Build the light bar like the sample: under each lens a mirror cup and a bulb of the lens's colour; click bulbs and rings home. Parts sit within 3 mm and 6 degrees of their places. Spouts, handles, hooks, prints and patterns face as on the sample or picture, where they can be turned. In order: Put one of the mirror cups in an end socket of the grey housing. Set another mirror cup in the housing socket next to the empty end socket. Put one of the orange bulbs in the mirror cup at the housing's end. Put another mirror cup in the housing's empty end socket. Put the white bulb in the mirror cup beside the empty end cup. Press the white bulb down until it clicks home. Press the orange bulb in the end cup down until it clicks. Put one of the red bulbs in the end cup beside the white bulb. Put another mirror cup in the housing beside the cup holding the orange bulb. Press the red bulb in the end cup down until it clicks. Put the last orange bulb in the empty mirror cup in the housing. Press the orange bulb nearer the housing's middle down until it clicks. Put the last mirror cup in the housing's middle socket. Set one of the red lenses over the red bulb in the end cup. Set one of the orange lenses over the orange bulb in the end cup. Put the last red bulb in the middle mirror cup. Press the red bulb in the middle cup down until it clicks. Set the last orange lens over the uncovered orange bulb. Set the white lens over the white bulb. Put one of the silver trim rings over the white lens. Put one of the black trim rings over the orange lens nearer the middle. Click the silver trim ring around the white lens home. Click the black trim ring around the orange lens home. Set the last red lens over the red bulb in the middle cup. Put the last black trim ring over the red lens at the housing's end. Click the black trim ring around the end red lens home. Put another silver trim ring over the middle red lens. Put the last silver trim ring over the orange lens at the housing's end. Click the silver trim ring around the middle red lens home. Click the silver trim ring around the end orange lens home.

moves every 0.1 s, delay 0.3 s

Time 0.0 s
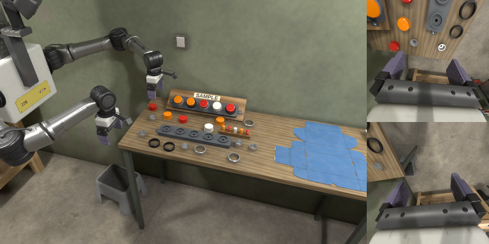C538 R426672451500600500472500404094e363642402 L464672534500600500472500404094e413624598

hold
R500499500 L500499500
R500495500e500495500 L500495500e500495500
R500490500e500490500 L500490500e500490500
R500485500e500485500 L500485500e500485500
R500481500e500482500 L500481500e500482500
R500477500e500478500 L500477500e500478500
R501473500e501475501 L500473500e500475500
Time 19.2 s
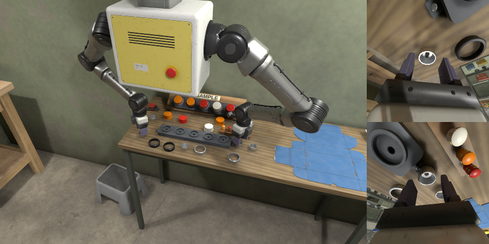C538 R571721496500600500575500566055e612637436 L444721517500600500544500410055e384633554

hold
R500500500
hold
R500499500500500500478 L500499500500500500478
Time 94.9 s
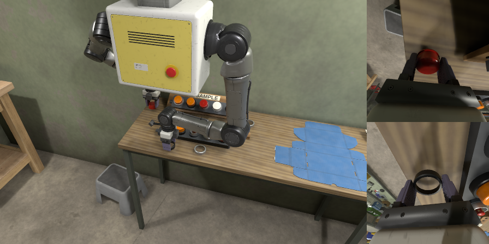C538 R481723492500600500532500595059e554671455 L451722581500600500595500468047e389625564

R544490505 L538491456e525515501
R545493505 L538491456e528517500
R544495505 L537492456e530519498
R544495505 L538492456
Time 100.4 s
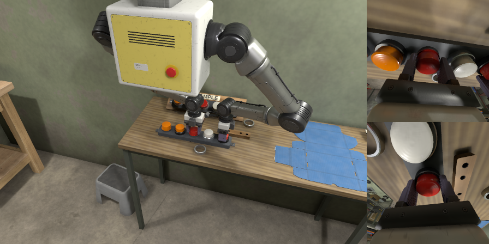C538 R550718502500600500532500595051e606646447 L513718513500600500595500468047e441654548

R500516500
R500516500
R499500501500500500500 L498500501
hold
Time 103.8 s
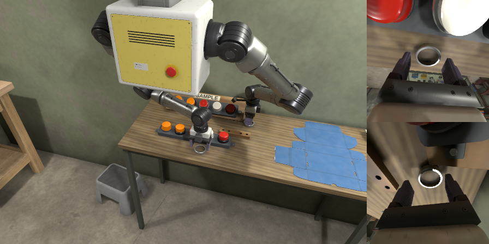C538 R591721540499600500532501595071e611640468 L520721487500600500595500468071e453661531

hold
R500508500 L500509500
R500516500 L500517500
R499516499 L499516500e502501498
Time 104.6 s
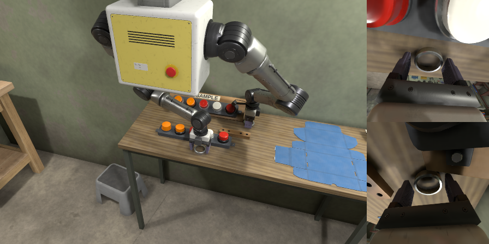C538 R592727540499600500532500595071e609642470 L520726487500600500595500468071e453662530

hold
R500500500500500500482 L500500500500500500482
R500500500
hold
hold
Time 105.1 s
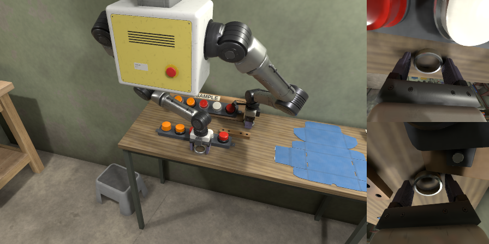C538 R592727540500600500532500595071e609642470 L520727487500600500595500468071e453662530

hold
hold
R500500500500500500493
R500500500500500500504
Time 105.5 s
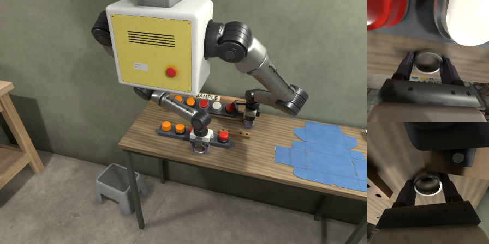C538 R592727540500600500532500595059e609643470 L520727487500600500595500468059e453662530

R500498500 L500499500500500500493
R500489500 L499494500500500500504
R499477500 L498486502
R493467498 L494477507
R483463494 L488472512
R466472489500500500500 L478474518
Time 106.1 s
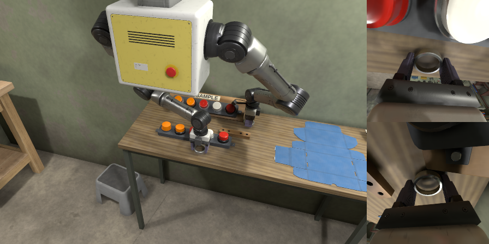C538 R592724540500600500532500595059e609642469 L520725487500600500595500468059e453661530

R451485484 L472479523e475491527
R442494481 L468485527e471489529
R441497481 L467489529
R443498481 L468492528
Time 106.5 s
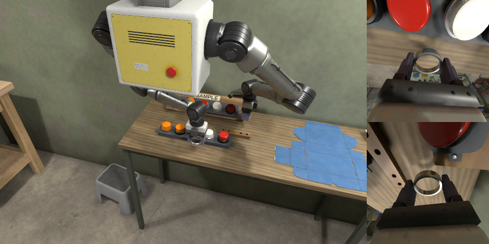C538 R583711537500600500532500595059e613638466 L514715492500600500595500468059e448660537

R443498481 L467492529
R443498482 L467493528e464484521
R443498482 L467493529e464481521
R443498481 L467493529e464481518
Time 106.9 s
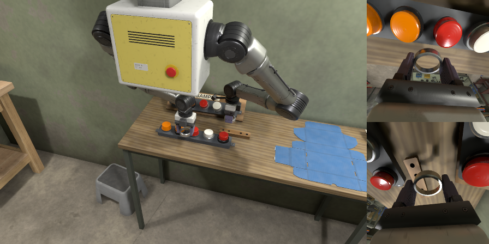C538 R562710529500600500532500595059e608644465 L502710502500600500595500468059e434655547

R444498481 L468494528e463481515
R444498481 L470497526e466481512
R447499483 L474501523e470483509
R457500486 L481506517
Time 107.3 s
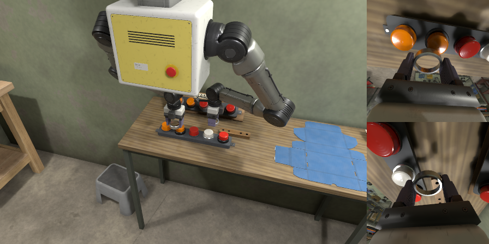C538 R536709520500600500532500595059e597653465 L486707515500600500595500468059e419648555

R469501489 L488509511
R485503494 L495508505
R495504498 L499504501
R500503500 L501502500
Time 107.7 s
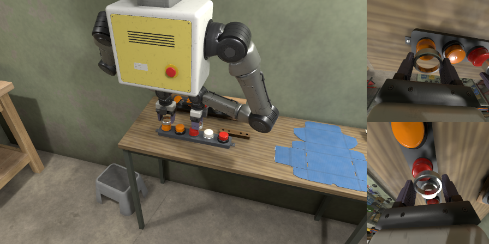C538 R515709514500600500532500595059e584661466 L476708523500600500595500468059e406642559

hold
hold
hold
R501509501 L500509500
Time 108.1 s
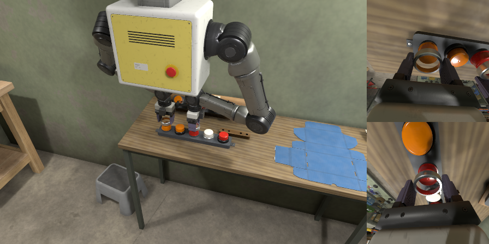C538 R513710512500600500532500595059e580663466 L476710524500600500595500468059e405641558

R501518501 L500518499
R501523500 L499522499
R500520500 L500520499
R500517500 L500518500
R500514500 L500514500e504503498
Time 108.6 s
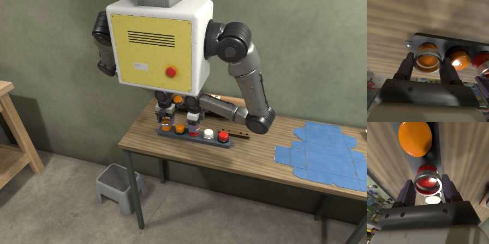C538 R513713513500600500532500595059e580663466 L476713524500600500595500468059e405643557

R500508500 L499508500
R500503500
hold
hold
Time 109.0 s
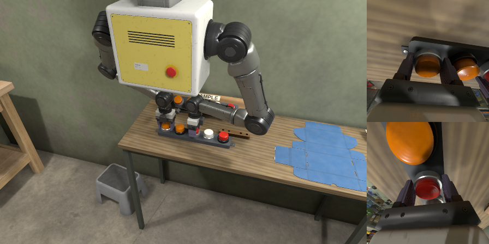C538 R513720513500600500532500595059e579664465 L476720524500600500595500468059e406645555

R501501499500500500510 L500501500500500500510
R501501499500500500507 L500501500500500500507
hold
hold
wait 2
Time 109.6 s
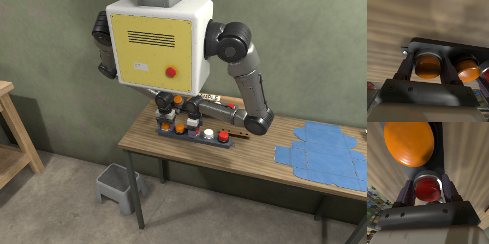C538 R513721513500600500532500595059e579664465 L476721524500600500595500468059e406645555

R499497501 L500498500
R500494500 L500494500
R500492500 L500491500
R500492500 L500492500
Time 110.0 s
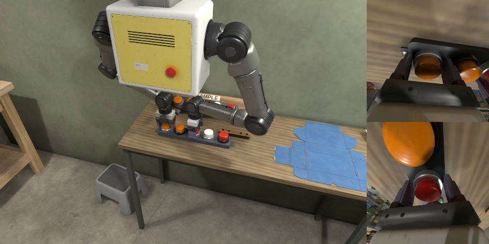C538 R513722513500600500532500595066e579664465 L476721524500600500595500468066e406645555

L500495500
hold
R500499500
hold
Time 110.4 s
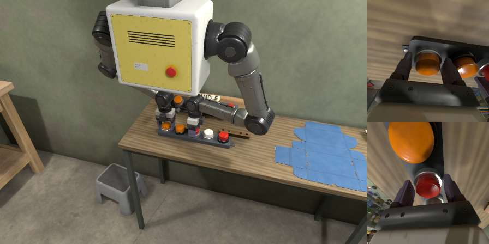C538 R513719513500600500532500595066e579663465 L476719524500600500595500468066e406644556

hold
R500501500500500499485 L500500500500500500485
hold
R500500500500500500500
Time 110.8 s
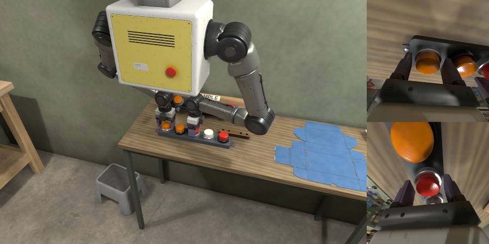C538 R513718513500600500532500595066e579663465 L476718524500600500595500468066e406644556

hold
hold
hold
hold
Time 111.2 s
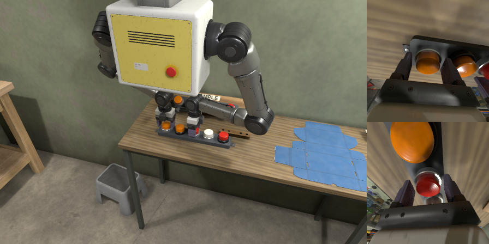C538 R513718513500600500532500595066e579664465 L475718524500600500595500468061e406644556

hold
R500503500 L500503500
R500508500 L500508500
R499512500 L500512500
R500514500 L500514499
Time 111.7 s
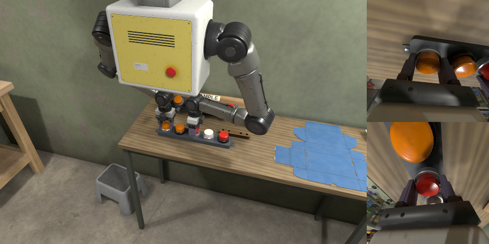C538 R513718513500600500532500595051e579663465 L476718524500600500595500468051e406644556

R500515500 L500516499
R500516500
R500500500 L500500500
hold
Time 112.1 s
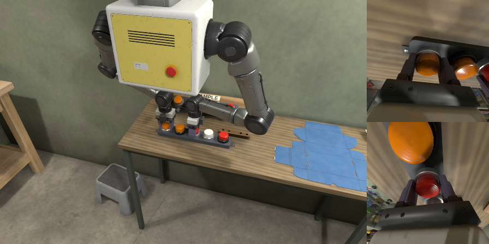C538 R513719513500600500532500595051e579663465 L476719524500600500595500468051e406644555

hold
hold
hold
R504492498500500500524 L500490499500500500524
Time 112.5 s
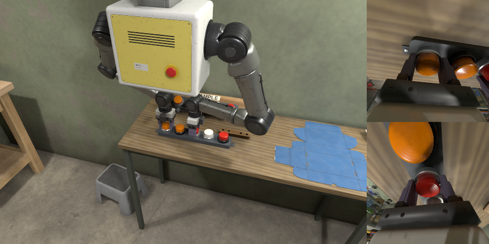C538 R513719513500600500532500595051e579664465 L476719524500600500595500468051e406645555

R509481496 L497479500
R518468494 L489466504e485482510
R524460493 L478459509e475474512
R527457492 L471457512e467470511
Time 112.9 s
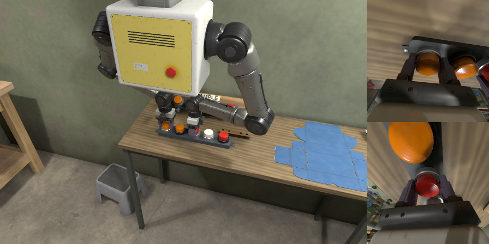C538 R514718512500600500532500595051e580663465 L476718524500600500595500468051e405644555

R526458491 L469460511e465470508
R522465492 L474467509
R516474494 L480475507
R510485496 L489486504
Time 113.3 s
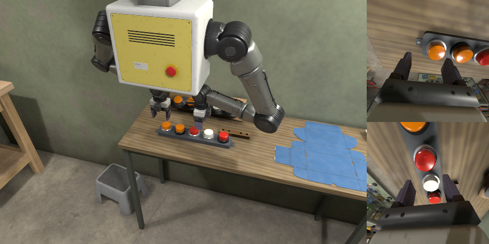C538 R522703510500600500532500595067e589658462 L468702527500600500595500468072e396635559

R504493498 L495494501
L499498500
hold
hold
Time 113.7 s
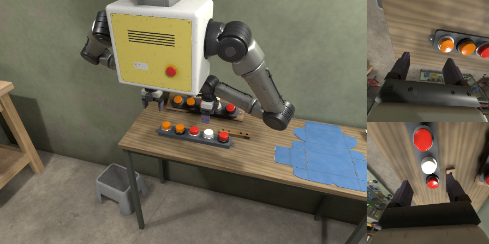C538 R529691507500600500532500595075e596654461 L459691529500600500595500468075e386627560

hold
hold
hold
hold
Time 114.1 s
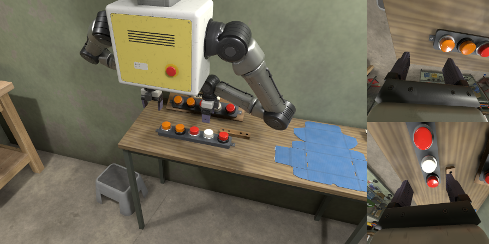C538 R530691507500600500532500595075e596653461 L459691529500600500595500468075e386626560

hold
hold
hold
hold
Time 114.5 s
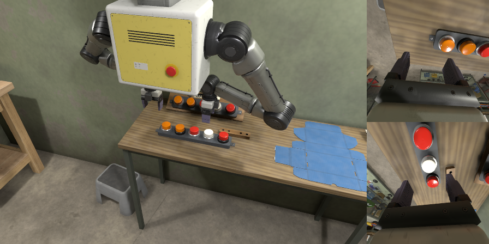C538 R530691507500600500532500595075e596654461 L459691529500600500595500468075e386626560

hold
hold
hold
hold
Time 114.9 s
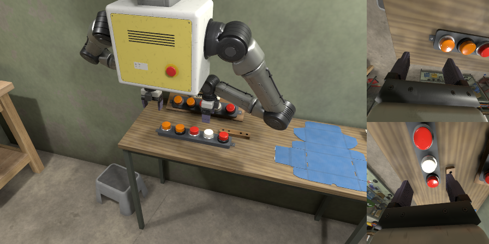C538 R530691507500600500532500595075e596654461 L459691529500600500595500468075e386626560

done
